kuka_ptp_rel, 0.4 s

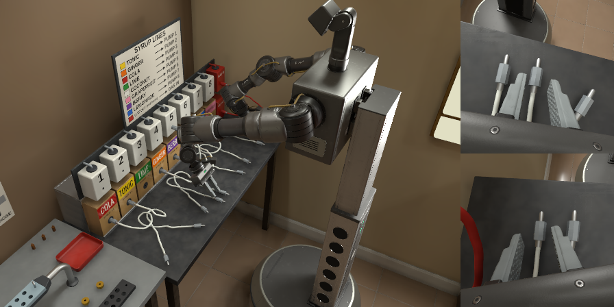R joints 73 2 -139 42 -78 32 106, 475 -290 49, -49 -29 -82, -43 90 -7, 36. L joints 73 13 -123 61 -71 32 143, 416 208 49, -60 -6 -80, -10 99 0, 29. Torso joints 858. Camera -325 1288 1295, 41 -67 -62, -84 -53 1

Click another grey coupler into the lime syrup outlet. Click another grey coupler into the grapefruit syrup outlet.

R: PTP_REL {A1 -3.10, A2 -1.05, A3 -2.12, A4 -3.74, A5 2.16, A6 1.02, A7 -0.55}
L: PTP_REL {A1 -2.95, A2 -1.18, A3 -0.77, A4 -3.20, A5 1.57, A6 -0.60, A7 -1.06}
